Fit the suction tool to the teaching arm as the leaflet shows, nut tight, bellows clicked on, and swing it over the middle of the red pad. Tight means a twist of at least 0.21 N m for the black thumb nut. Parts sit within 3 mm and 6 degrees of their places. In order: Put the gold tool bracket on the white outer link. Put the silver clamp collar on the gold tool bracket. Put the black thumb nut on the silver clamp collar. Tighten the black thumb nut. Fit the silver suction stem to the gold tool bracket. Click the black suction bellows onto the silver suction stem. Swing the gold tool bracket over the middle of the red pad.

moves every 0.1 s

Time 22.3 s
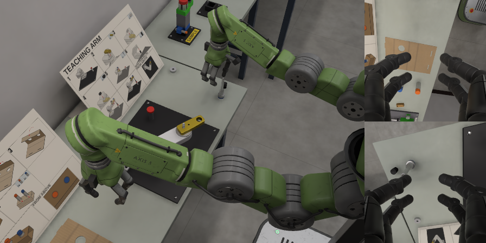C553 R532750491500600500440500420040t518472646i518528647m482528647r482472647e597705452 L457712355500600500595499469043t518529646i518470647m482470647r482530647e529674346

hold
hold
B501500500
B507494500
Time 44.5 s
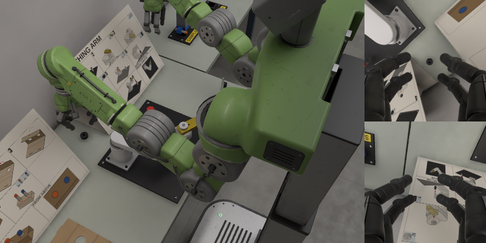C553 R476729537499600499479499402037t518473646i518527647m482526646r482474647e530690486 L423733428503600504403503474043t518529646i518470647m482471647r482529647e483693385

L501513523502544501500e494507513
L497513522503545501500
L493515520503544502500
L490522520503539502500
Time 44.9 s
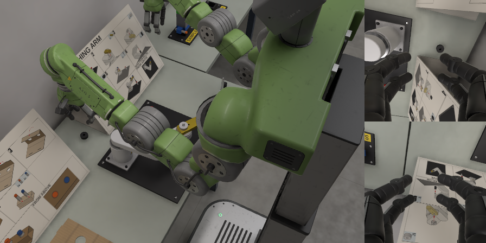C553 R476729537499600499479499402037t518473646i518527647m482526646r482474647e530690486 L420740438504600504407502537043t518529646i518470647m482471647r482529647e480697391

L487530520502532502500
L486536517501519502500
L487539513501507502500
L490539509502501501500
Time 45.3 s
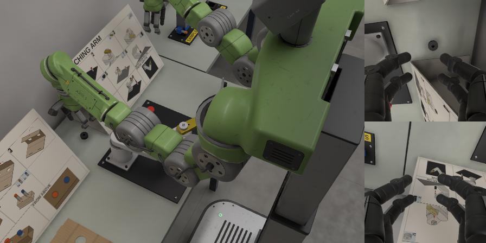C553 R476729537499600499479499402037t518473646i518527647m482526646r482474647e530690486 L415756445505600504419501558043t518529646i518470647m482471647r482529647e474705397

L492535507503499500500
L494532505505499499500
L496530504507499497500
L499527503509499495500
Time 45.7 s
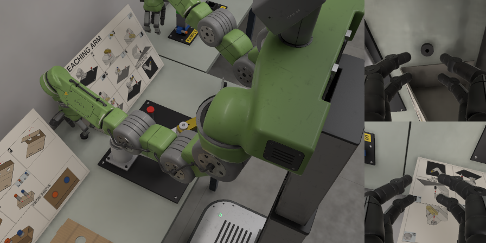C553 R476729537499600499479499402037t518473646i518527647m482526646r482474647e530690486 L413769448509599511419501558043t518529646i518470647m482471647r482529647e471709397

L500522502509499495500
L501513500506499497500
hold
hold
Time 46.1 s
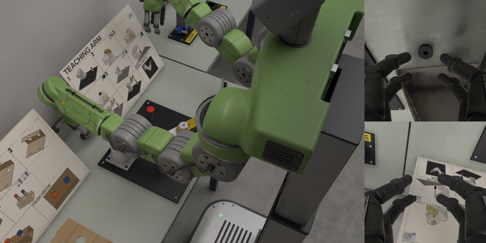C553 R476729537499600499479499402037t518473646i518527647m482526646r482474647e530690486 L413774449513598518418500558043t518529646i518470647m482471647r482529647e470711395

hold
hold
L501500498
L500500497
L500500496
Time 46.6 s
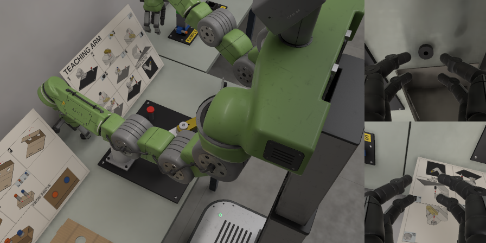C553 R476729537499600499479499402037t518473646i518527647m482526646r482474647e530690486 L413774449513598518418500558043t518529646i518470647m482471647r482529647e470711395

L501499497
hold
hold
L503508503502500499500
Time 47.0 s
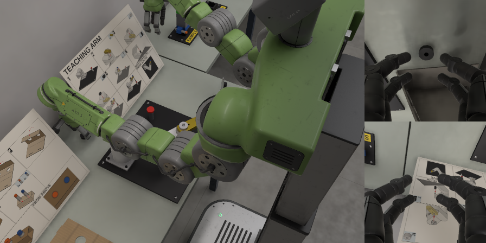C553 R476729537499600499479499402037t518473646i518527647m482526646r482474647e530690486 L413774449513598518418500558043t518529646i518470647m482471647r482529647e470711395

L505517506502500498500
L505519506
L503515504501500500500
L502508501
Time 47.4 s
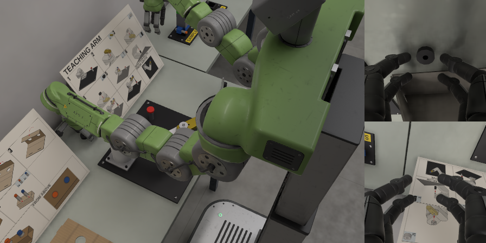C553 R476729537499600499479499402037t518473646i518527647m482526646r482474647e530690486 L414781451515597520418501558043t518529646i518470647m482471647r482529647e469712396

hold
hold
hold
Lt500498500i500503500m500503500r500497500
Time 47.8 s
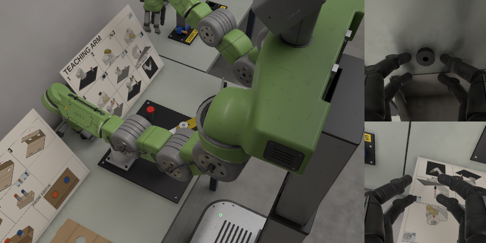C553 R476729537499600499479499402037t518473646i518527647m482526646r482474647e530690486 L414782451514597520418500558043t518529646i518471647m482471647r482529647e469712396

Lt500492500i500508500m500508500r500492500
Lt500489500i500512500m500511500r500489500
Lt500493498i500512497m500512497r500489497
Lt500482493i500528489m500528489r500472489
